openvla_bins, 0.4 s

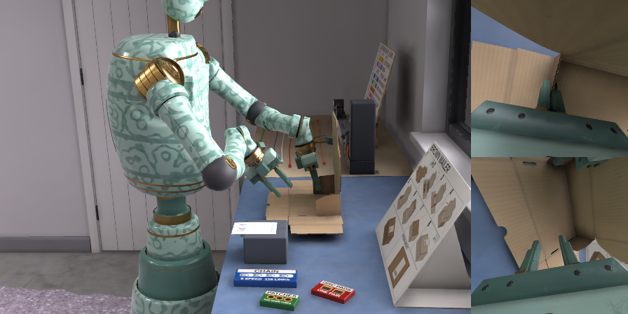R 148 97 1882, 68 72 16, 73 -63 -24, 36. L 275 97 2033, 32 93 18, -8 22 -97, 2. Base. Camera 702, -4 -96 -28

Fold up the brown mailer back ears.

128 128 128 128 127 128 78 160 127 126 121 128 128 0 128 128 128
